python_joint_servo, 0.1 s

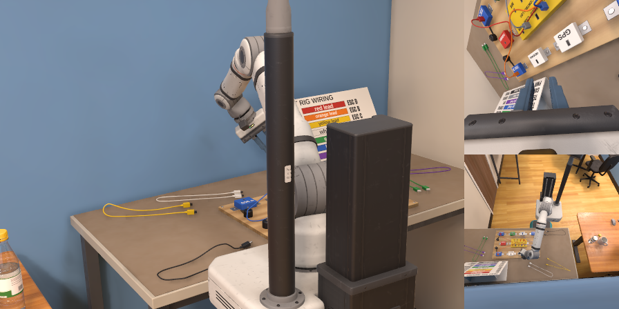R joints 12 46 77 -40 68 34, 650 -258 991, -18 -57 -80, 38 71 -59, 24. Torso joints 514. Base. Camera -1044 737 1576, 85 -43 -29, -46 -89 -3
arm.servo_j([0.205, 0.795, 1.345, -0.698, 1.182, 0.585])
arm.gripper.move(0.024)
torso.move(0.514)
base.move(0.000, 0.000, 0.000)

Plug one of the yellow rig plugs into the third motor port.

arm.servo_j([0.112, 0.817, 1.318, -0.685, 1.289, 0.377])
